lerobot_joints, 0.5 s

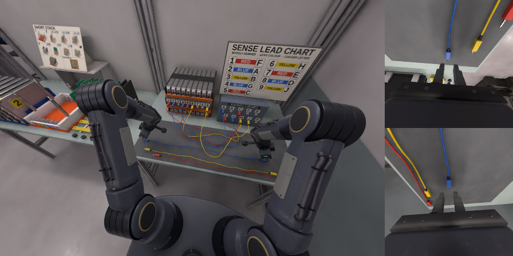R joints -16 44 -25 103 -49 44 126, 468 -326 58, 1 -49 -87, 100 1 1, 22. L joints 3 39 -15 101 -59 45 122, 463 413 59, 0 48 -88, -100 0 0, 22. Torso joints 531. Base. Camera 49 16 717, 63 13 -77, 20 -98 0
{"right_j1.pos": -16.5, "right_j2.pos": 44.0, "right_j3.pos": -25.5, "right_j4.pos": 103.3, "right_j5.pos": -49.0, "right_j6.pos": 44.3, "right_j7.pos": 126.0, "right_grip.pos": 20, "left_j1.pos": 2.7, "left_j2.pos": 38.6, "left_j3.pos": -15.2, "left_j4.pos": 101.1, "left_j5.pos": -59.5, "left_j6.pos": 45.3, "left_j7.pos": 121.7, "left_grip.pos": 20, "t1.pos": 530.6, "forward.pos": 0.0, "left.pos": 0.0, "turn_left.pos": 0.0}

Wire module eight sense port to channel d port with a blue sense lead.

{"right_j1.pos": -14.8, "right_j2.pos": 48.1, "right_j3.pos": -25.8, "right_j4.pos": 102.0, "right_j5.pos": -49.0, "right_j6.pos": 41.1, "right_j7.pos": 127.4, "right_grip.pos": 20, "left_j1.pos": 3.4, "left_j2.pos": 43.0, "left_j3.pos": -16.3, "left_j4.pos": 99.9, "left_j5.pos": -61.0, "left_j6.pos": 42.1, "left_j7.pos": 124.3, "left_grip.pos": 20, "t1.pos": 530.6, "forward.pos": 0.0, "left.pos": 0.0, "turn_left.pos": 0.0}
